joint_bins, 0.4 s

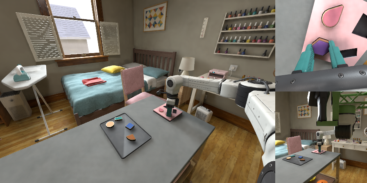R joints 101 88 -99 73 -89 81 -37, 594 -500 35, 0 0 -100, 15 -99 0, 36. Torso joints 310. Base. Camera 488 115 483, 45 -78 -44, -87 -50 0

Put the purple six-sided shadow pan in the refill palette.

128 126 127 127 127 126 128 86 128 128 128 128
